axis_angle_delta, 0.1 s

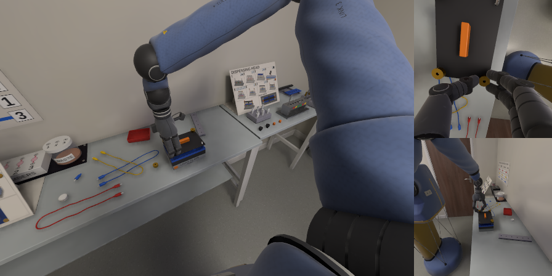R 609 -73 121, 0 0 -100, -98 -20 0, 13, tips 0 -19 176, 15 16 178, -15 17 178. Base. Camera 134 -38 591, 69 -29 -66, -39 -92 0

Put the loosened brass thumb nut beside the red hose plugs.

position: 0.0 0.2 0.1; rotation: 0.00 0.00 1.00 24.0; gripper: 0.0; thumb: 0.0 0.9 -0.3; index: 0.0 -0.7 -0.2; middle: 0.0 -0.6 -0.2
base: 0.0 0.0 0.0
